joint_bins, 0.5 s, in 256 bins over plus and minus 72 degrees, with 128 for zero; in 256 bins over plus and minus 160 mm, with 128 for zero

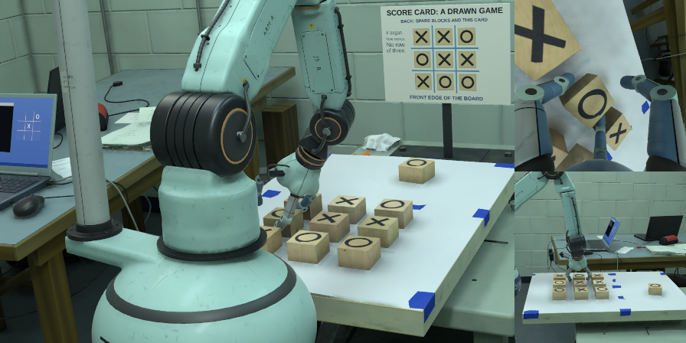R joints -6 40 125 77 37 -108, 370 187 38, -4 59 -81, 77 54 35, 79, tips 0 -50 147, 36 21 146, -44 26 147. Torso joints 322. Base. Camera -882 -836 657, 73 61 -31, 62 -78 -10

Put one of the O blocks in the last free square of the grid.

128 125 129 125 129 132 145 128 129 128 129 128 128 129 127 128 128 128 128 128
